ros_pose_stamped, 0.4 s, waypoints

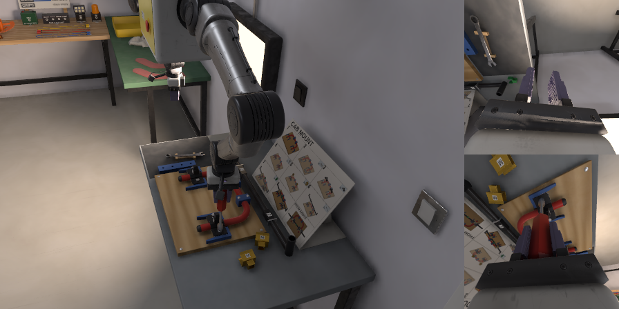R 50 -376 201, 0 1 -100, -97 24 0, 29. L 62 321 207, 0 0 -100, 26 96 -1, 28. Base. Camera -266 -1189 993, 31 75 -58, 94 -35 6
right_pose: {position: {x: 0.0504, y: -0.3762, z: 0.2015}, orientation: {x: -0.618, y: 0.786, z: 0.002, w: 0.003}}
right_gripper: {position: 0.0290}
left_pose: {position: {x: 0.0622, y: 0.3210, z: 0.2070}, orientation: {x: -0.133, y: -0.991, z: 0.003, w: 0.001}}
left_gripper: {position: 0.0277}
base: {forward: 0.0000, left: 0.0000, turn_left: 0.000}

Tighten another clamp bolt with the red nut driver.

right_pose: {position: {x: 0.0504, y: -0.3762, z: 0.1955}, orientation: {x: -0.622, y: 0.783, z: 0.002, w: 0.003}}
right_gripper: {position: 0.0000}
left_pose: {position: {x: 0.0621, y: 0.3219, z: 0.2070}, orientation: {x: -0.129, y: -0.992, z: 0.003, w: 0.002}}
base: {forward: 0.0000, left: -0.0005, turn_left: 0.000}
